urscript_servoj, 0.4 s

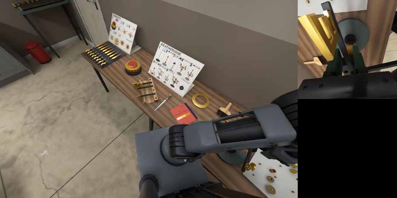R joints 106 26 108 0 46 -139, -57 -423 206, 0 0 -100, -55 84 -1, 26. Torso joints 532. Base. Camera 7 151 786, 52 -12 -84, -22 -98 0
servoj([1.8422, 0.4574, 1.8788, 0.0076, 0.8019, -2.4251])
rq_move(185)
set_torso([0.532])
set_base([0.000, 0.000, 0.0000])

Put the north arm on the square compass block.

servoj([1.8470, 0.4110, 1.8218, 0.0068, 0.9051, -2.4289])
rq_move(169)
set_base([0.000, 0.000, -0.0005])
